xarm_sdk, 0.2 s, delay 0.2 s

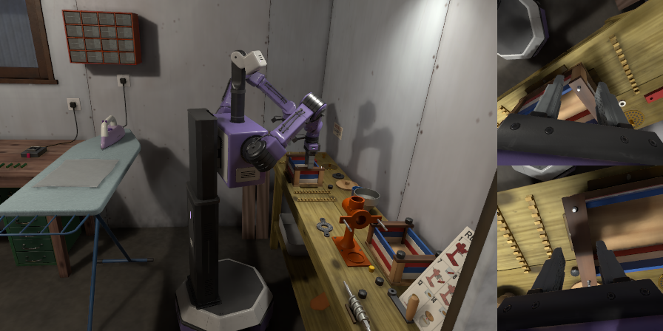R 469 42 126, 0 0 -100, 26 97 0, 48. L 452 283 160, 0 0 -100, 85 52 0, 48. Base. Camera -418 -1344 760, 34 86 -38, 93 -35 4
right.set_servo_cartesian([469.3, 42.3, 125.6, -179.9, 0.1, 164.9])
right.set_gripper_position(438)
left.set_servo_cartesian([452.2, 282.5, 160.2, -179.9, -0.2, 121.6])
left.set_gripper_position(437)
base.move(0.0, 0.0, 0.0)

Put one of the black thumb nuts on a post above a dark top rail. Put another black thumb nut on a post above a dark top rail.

right.set_servo_cartesian([488.0, -56.4, 152.8, -179.8, 2.2, 175.0])
left.set_servo_cartesian([498.0, 169.6, 157.1, -179.8, 0.1, 123.8])
